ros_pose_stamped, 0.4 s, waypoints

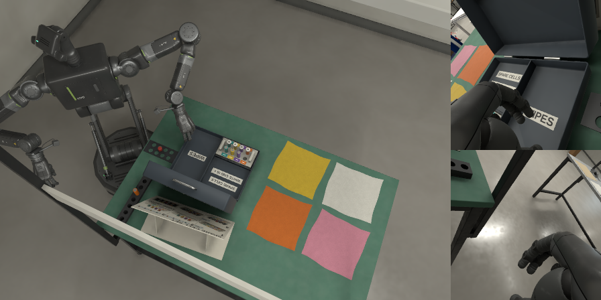R 370 -269 933, 0 0 -100, 100 0 0, 36, tips 15 21 124, 23 72 126, 6 73 126, -10 40 66, -22 39 59. L 325 393 929, 0 0 -100, -98 -18 0, 37, tips 15 -21 125, 24 -73 125, 6 -73 126, -10 -40 66, -21 -39 60. Base. Camera 1252 339 2564, -43 12 -90, 30 95 -1
right_pose: {position: {x: 0.3700, y: -0.2690, z: 0.9333}, orientation: {x: -0.708, y: -0.706, z: -0.001, w: 0.000}}
right_gripper: {position: 0.0360}
right_thumb: {thumb_x: 0.0149, thumb_y: 0.0213, thumb_z: 0.1243}
right_index: {index_x: 0.0235, index_y: 0.0721, index_z: 0.1257}
right_middle: {middle_x: 0.0058, middle_y: 0.0726, middle_z: 0.1257}
right_ring: {ring_x: -0.0098, ring_y: 0.0403, ring_z: 0.0659}
right_little: {little_x: -0.0216, little_y: 0.0393, little_z: 0.0593}
left_pose: {position: {x: 0.3252, y: 0.3926, z: 0.9293}, orientation: {x: 0.768, y: -0.641, z: 0.002, w: 0.000}}
left_gripper: {position: 0.0371}
left_thumb: {thumb_x: 0.0153, thumb_y: -0.0209, thumb_z: 0.1248}
left_index: {index_x: 0.0241, index_y: -0.0731, index_z: 0.1253}
left_middle: {middle_x: 0.0060, middle_y: -0.0729, middle_z: 0.1256}
left_ring: {ring_x: -0.0098, ring_y: -0.0398, ring_z: 0.0659}
left_little: {little_x: -0.0214, little_y: -0.0389, little_z: 0.0597}
base: {forward: 0.0000, left: 0.0000, turn_left: 0.000}

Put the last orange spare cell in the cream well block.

right_pose: {position: {x: 0.3704, y: -0.2688, z: 0.9330}, orientation: {x: -0.708, y: -0.706, z: 0.000, w: 0.000}}
right_gripper: {position: 0.0363}
right_index: {index_x: 0.0234, index_y: 0.0729, index_z: 0.1257}
right_ring: {ring_x: -0.0098, ring_y: 0.0402, ring_z: 0.0660}
right_little: {little_x: -0.0215, little_y: 0.0391, little_z: 0.0593}
left_pose: {position: {x: 0.3578, y: 0.2403, z: 0.9231}, orientation: {x: 0.805, y: -0.593, z: 0.002, w: 0.002}}
left_gripper: {position: 0.0370}
left_thumb: {thumb_x: 0.0155, thumb_y: -0.0208, thumb_z: 0.1248}
left_middle: {middle_x: 0.0059, middle_y: -0.0730, middle_z: 0.1255}
left_ring: {ring_x: -0.0099, ring_y: -0.0398, ring_z: 0.0658}
left_little: {little_x: -0.0212, little_y: -0.0388, little_z: 0.0598}
base: {forward: 0.0000, left: 0.0001, turn_left: 0.000}
